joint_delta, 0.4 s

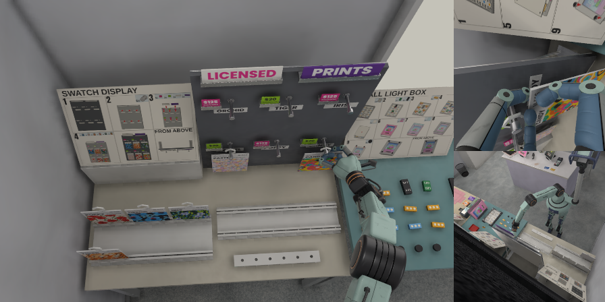R joints 25 64 72 -59 -42 -112, 764 -211 186, 90 20 -39, -44 42 -80, 18, tips 0 12 132, 17 10 108, -16 11 108. Torso joints 309. Base. Camera 207 200 1425, 41 -2 -91, -5 -100 0

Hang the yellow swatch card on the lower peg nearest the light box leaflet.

R493525450485517528501t500503497i500500501m500499501 B500500500
